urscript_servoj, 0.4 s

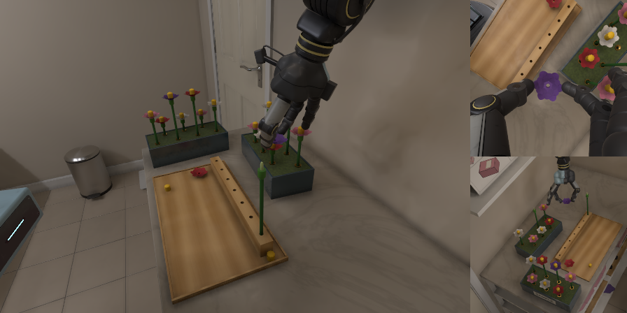R joints 16 38 41 86 -5 70 -20, 711 216 235, -23 26 -94, 73 68 1, 45, tips 0 -36 175, 30 101 173, 0 32 177, -30 100 174. Torso joints 440. Camera 543 -266 479, 13 85 -51, 98 -18 -5
servoj([0.2716, 0.6687, 0.7193, 1.5074, -0.0939, 1.2303, -0.3574])
rq_move(180)
set_thumb([0.000, -0.036, 0.175])
set_index([0.030, 0.101, 0.173])
set_middle([0.000, 0.032, 0.177])
set_ring([-0.030, 0.100, 0.174])
set_torso([0.440])

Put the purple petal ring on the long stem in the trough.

servoj([0.1189, 0.8429, 0.6839, 1.1597, -0.0881, 1.3814, -0.2761])
rq_move(205)
set_thumb([0.000, -0.032, 0.174])
set_middle([0.000, 0.027, 0.176])
set_ring([-0.030, 0.100, 0.173])
